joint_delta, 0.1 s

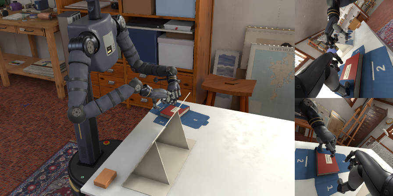R joints 7 41 -28 126 34 -52 13, 464 -126 848, 22 22 -95, 80 52 31, 39, tips 15 10 115, 15 84 116, 6 43 74, -10 40 66, -22 39 60. L joints 14 17 -28 97 69 -54 -69, 490 -10 790, 32 -40 -86, -8 89 -45, 41, tips 13 -8 112, 15 -84 116, 6 -44 74, -10 -40 66, -21 -39 60. Torso joints 672. Base. Camera 829 -1519 1666, -28 84 -47, 96 29 -4

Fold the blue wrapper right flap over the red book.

R501568467451636640371499t500500500i500500499m500500500r500500500l501500500 L492509493498522514420508t502508501i500500500m500500500r500500500l500500501 B500500500
